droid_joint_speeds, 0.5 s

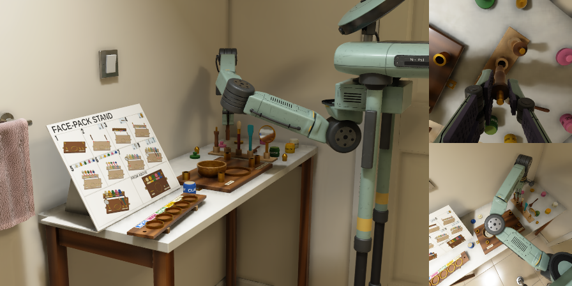R joints -31 108 74 90 71 105 85, 714 -155 944, 0 0 -100, 51 -86 0, 19. Torso joints 545. Base. Camera -208 1742 1324, 45 -87 -22, -89 -46 0

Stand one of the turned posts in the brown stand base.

[-0.26, 0.05, -0.02, 0.21, -0.09, -0.05, -0.66, 0.92, 0.000, 0.000, 0.000, 0.000]
